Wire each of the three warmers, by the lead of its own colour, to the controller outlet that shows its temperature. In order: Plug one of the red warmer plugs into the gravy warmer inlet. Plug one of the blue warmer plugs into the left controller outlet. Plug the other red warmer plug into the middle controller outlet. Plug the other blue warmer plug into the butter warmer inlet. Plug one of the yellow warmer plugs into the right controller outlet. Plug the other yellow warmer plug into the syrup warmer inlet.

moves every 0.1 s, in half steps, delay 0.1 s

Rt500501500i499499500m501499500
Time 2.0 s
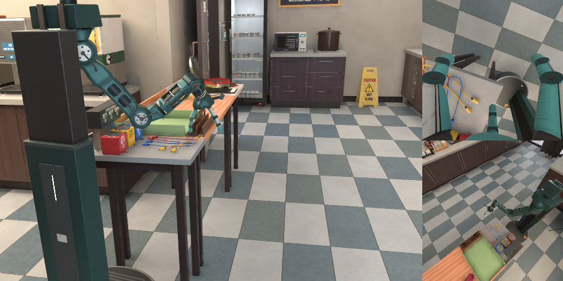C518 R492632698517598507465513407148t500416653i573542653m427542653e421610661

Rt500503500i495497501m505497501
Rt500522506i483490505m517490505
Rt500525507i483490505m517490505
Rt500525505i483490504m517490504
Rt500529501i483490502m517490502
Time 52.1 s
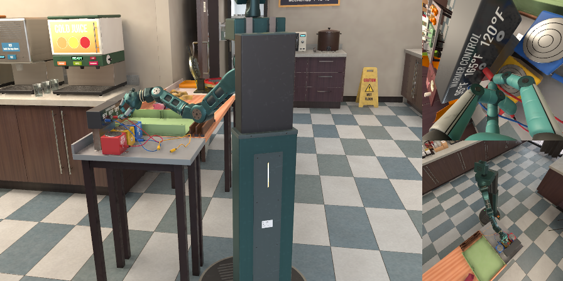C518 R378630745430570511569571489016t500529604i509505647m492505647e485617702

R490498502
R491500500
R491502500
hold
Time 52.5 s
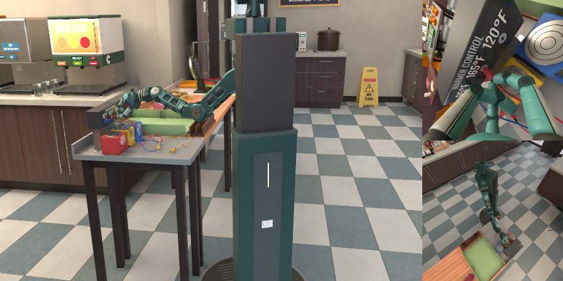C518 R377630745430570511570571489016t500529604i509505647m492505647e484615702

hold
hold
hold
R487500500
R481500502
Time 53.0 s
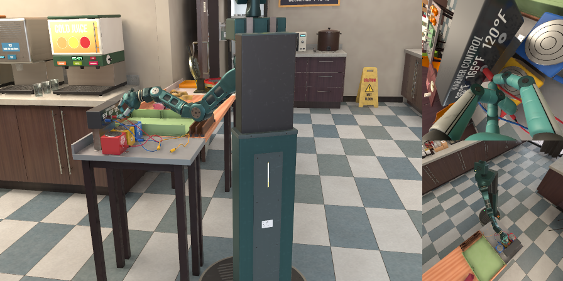C518 R377630745430570511570571489016t500529604i509505647m492505647e484615702

R474498503
R473500505
R474500503t500500501
R477500502501500503500
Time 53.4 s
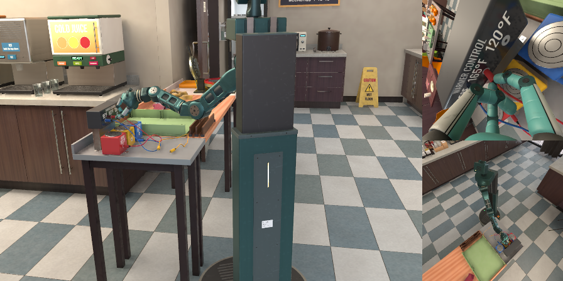C518 R375630746430571511570571489018t500529604i510506647m490506647e482612703

Rt500500502
R480500504t500500502
R488500501t500500501
R496500500
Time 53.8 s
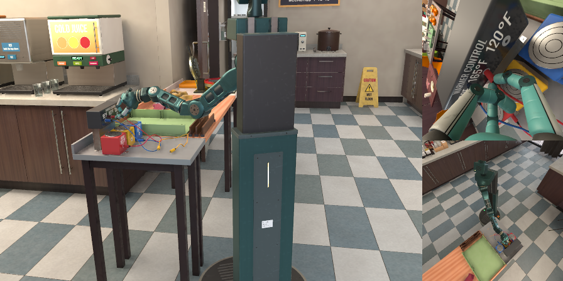C518 R375630746430571511570571489018t500529606i510506647m490506647e482613703

R503500499
R508500497
R511500496t500499498
R511500496
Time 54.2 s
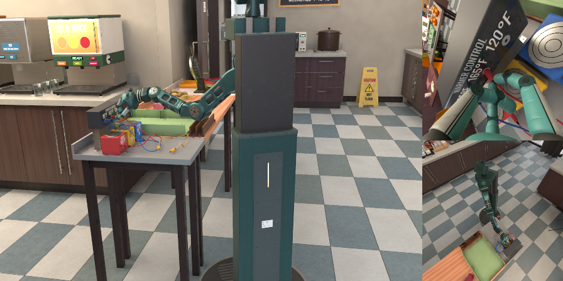C518 R376630745429570511569572489017t500529606i510506647m491505647e484615702

hold
R507500499t500500501m505498497
hold
Rt500501502
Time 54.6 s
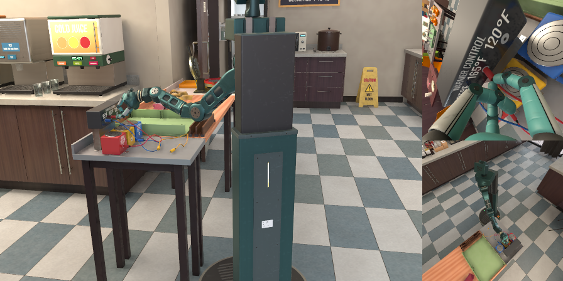C518 R376630745429570511569572489015t500529605i509505647m492504647e484615702

Rt500501501i507504499m492505500
Rt500500498m493504499
Ri507504499m493504499
Ri508505502m492505503
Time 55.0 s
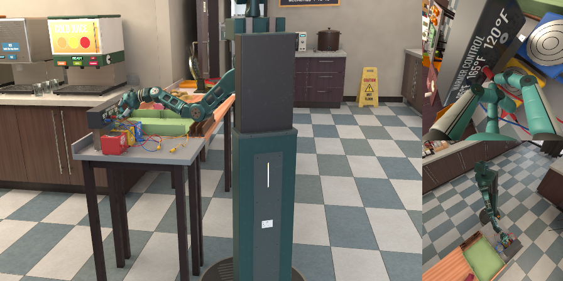C518 R377630745429570511569572489023t500529605i514508646m487508646e485616702

Ri503502504m496502504
Ri499499503m501500503
Rt500500501i497498503m502499503
Ri499499503m501499503
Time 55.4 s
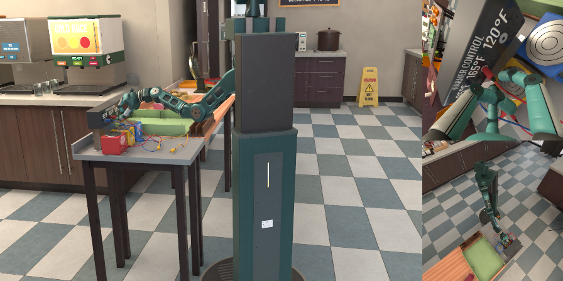C518 R377630745429570511569572489029t500529604i517510649m483510649e485616702

Rt500500502
Rt500501502m500500501
hold
Rt500500501
hold
R503498499
R515488496
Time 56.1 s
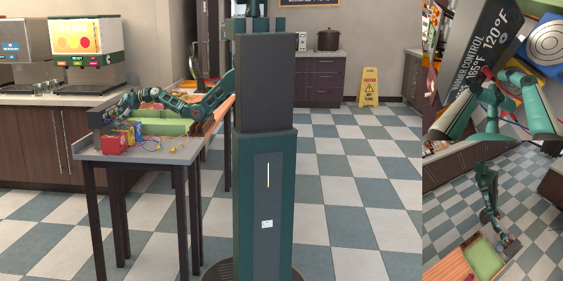C518 R377630745429570511569572489029t500529607i517510652m483510652e485616702

R531478495500498500500
R556466494499496502500
R574464498499494502500
R589488514500492500500
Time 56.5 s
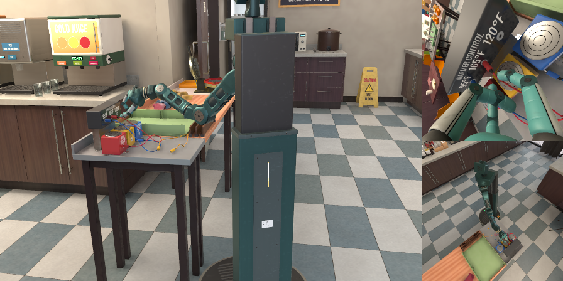C518 R387624744429569510569572491029t500529607i517510652m483510652e491621701

R592520531500490500500
R586556543500490500500
R573580546500490500500
R560596542500492500500
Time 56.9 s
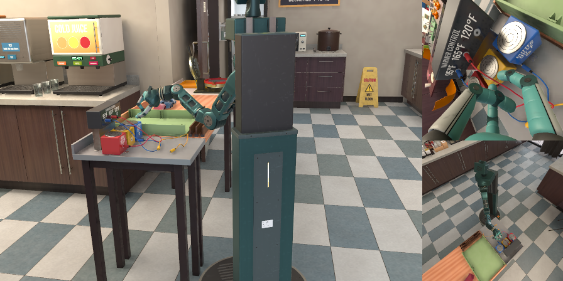C518 R404633751428569505569572495029t500529607i517510652m483510652e502627703

R552598536500494500500
R536588526500496500500
R522574519
R507554512
